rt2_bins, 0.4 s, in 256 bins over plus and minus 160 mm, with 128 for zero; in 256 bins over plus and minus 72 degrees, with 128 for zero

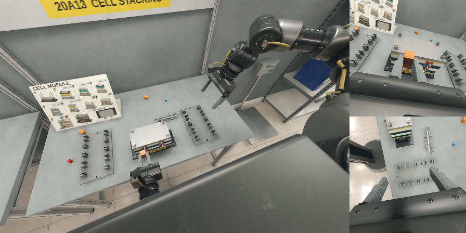R 452 -323 1174, 7 38 -92, 100 1 8, 100. L 340 35 1048, 94 -3 -35, -3 -100 -1, 21. Base. Camera 117 -26 1599, 55 -21 -81, -35 -94 0

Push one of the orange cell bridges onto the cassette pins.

0 128 128 128 128 128 128 24 133 126 78 128 128 128 255 128 128 128
